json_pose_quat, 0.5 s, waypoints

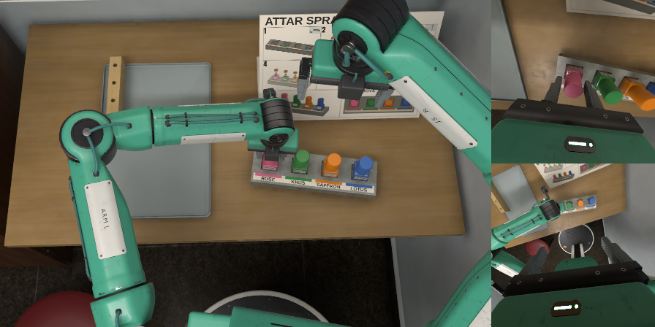R 489 -46 562, 0 1 -100, 0 -100 -1, 110. L 547 48 92, -1 0 -100, 2 -100 0, 44. Base. Camera 101 60 1344, 32 3 -95, 11 -99 0
{"right": {"position": [0.489, -0.046, 0.562], "rotation": [0.003, -1.000, 0.000, -0.002], "gripper": 0.110}, "left": {"position": [0.547, 0.048, 0.092], "rotation": [0.002, -1.000, -0.011, 0.005], "gripper": 0.044}, "base": [0.000, 0.000, 0.000]}

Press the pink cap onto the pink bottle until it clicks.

{"left": {"position": [0.543, 0.056, 0.143]}}
